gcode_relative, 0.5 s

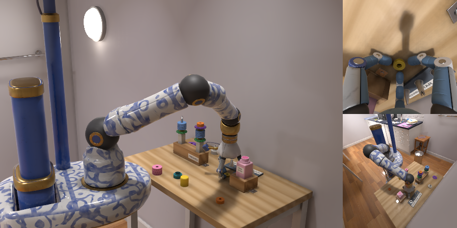R 552 18 2, 0 0 -100, 87 49 0, 38, tips 0 -27 132, 23 13 133, -23 13 133. Base. Camera -187 -1230 725, 35 88 -31, 93 -37 0

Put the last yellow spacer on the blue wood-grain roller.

G91 G1 X-0.2 Y-0.2 Z-2.1 A0.0 B0.0 C0.0 S26.8
M100 (thumb) 0.0 3.8 0.0
M100 (index) -3.3 -2.8 -0.2
M100 (middle) 5.3 -3.6 -0.4
